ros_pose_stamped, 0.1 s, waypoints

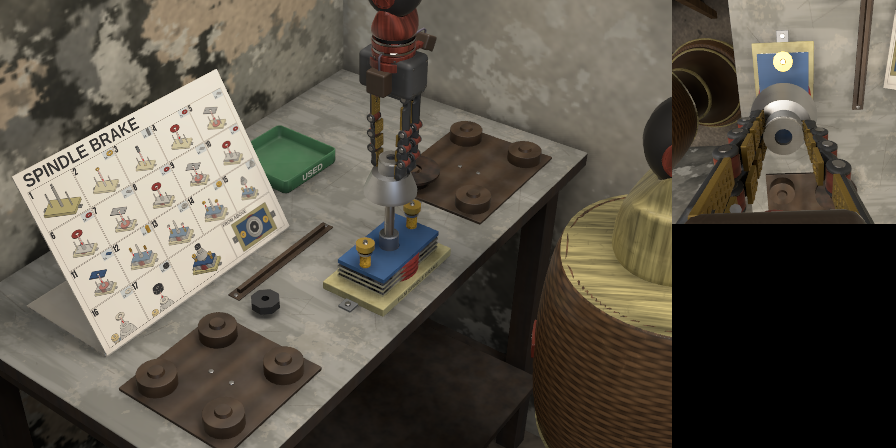R 449 -111 224, 0 0 -100, 91 -41 0, 38. Base. Camera 223 1225 1072, 19 -79 -58, -97 -22 -1
pose: {position: {x: 0.4487, y: -0.1114, z: 0.2245}, orientation: {x: -0.838, y: -0.545, z: 0.002, w: 0.000}}
gripper: {position: 0.0382}
base: {forward: 0.0000, left: 0.0000, turn_left: 0.000}

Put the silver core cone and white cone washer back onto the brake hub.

pose: {position: {x: 0.4490, y: -0.1115, z: 0.2200}, orientation: {x: -0.838, y: -0.545, z: 0.004, w: -0.001}}
gripper: {position: 0.0295}
